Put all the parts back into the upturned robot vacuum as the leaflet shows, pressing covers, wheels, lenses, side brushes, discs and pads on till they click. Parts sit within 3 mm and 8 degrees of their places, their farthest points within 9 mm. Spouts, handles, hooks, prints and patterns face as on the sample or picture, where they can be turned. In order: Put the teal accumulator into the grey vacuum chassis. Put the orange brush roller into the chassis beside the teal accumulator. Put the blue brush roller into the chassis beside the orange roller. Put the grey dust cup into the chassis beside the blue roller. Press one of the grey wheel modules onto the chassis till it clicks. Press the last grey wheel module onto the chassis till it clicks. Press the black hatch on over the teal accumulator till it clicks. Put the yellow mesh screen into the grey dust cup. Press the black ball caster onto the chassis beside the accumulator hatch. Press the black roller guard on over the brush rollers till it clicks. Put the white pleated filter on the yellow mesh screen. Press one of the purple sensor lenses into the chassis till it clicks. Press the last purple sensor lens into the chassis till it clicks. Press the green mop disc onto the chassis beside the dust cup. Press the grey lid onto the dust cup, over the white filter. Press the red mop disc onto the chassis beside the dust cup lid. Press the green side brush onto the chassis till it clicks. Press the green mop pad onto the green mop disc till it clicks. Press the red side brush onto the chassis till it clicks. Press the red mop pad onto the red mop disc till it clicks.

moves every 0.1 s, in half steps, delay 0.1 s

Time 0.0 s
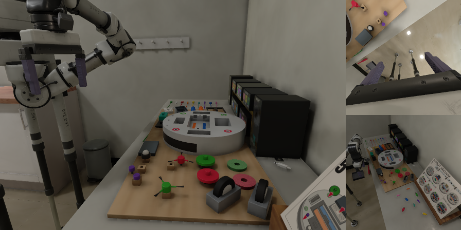C518 R434522367500600500455501411110e451490450

hold
R500494500
R500480500e500482500
R500464500e500464500
R500454500e500454500
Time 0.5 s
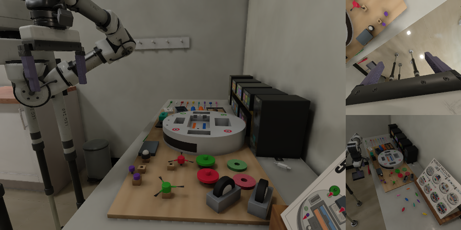C518 R434519367500600501455501411110e451489450

R500454500e500456500
R500460500e500458500
R500474500e501468502
hold
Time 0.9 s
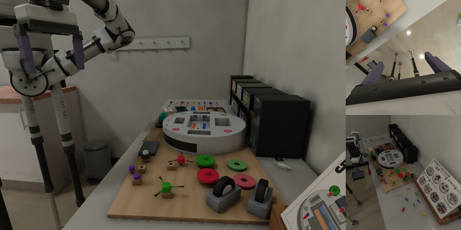C518 R434510367500600501455501411110e451480450

hold
R500500500
hold
hold
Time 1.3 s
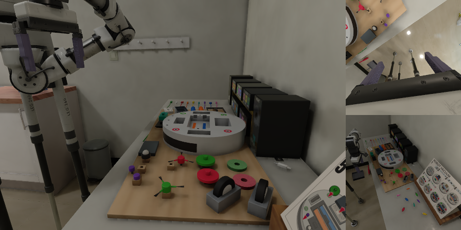C518 R434509367500600501455501411110e451478450

B502500503
B508501514
B517503531
B527506548
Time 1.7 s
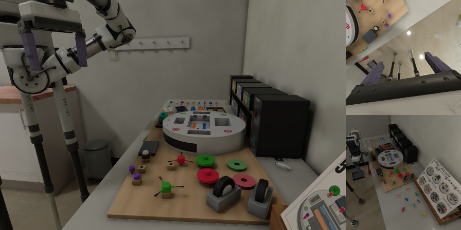C518 R438509369501600501457501410110e452478452

B533507559
B536508565
B536508565
B534507560
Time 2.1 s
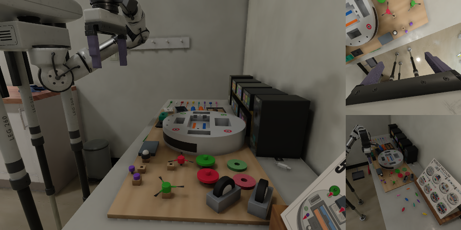C518 R464509387500600501473501404110e463478469

B528506550
B520504535
B509502518
hold
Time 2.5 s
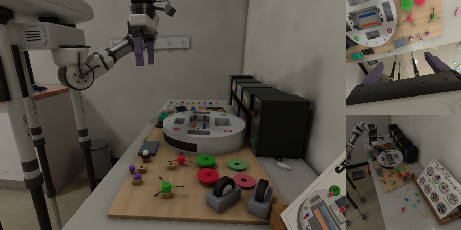C518 R482509404500600500486500401110e471478487

hold
hold
hold
hold
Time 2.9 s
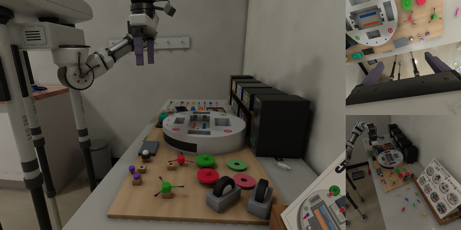C518 R481509404500600501486501401110e470478488

hold
R500490516500496500500
R502480538500488500500
R504482574500474500500
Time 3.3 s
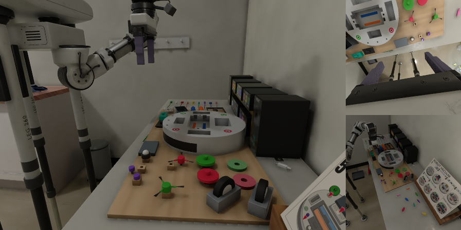C518 R482508406500600501488501401110e470478489

R507492605500460500460
R509498625500444500460e408520587
R509500629500434500460e395516581
R508500630500428500500e390514570
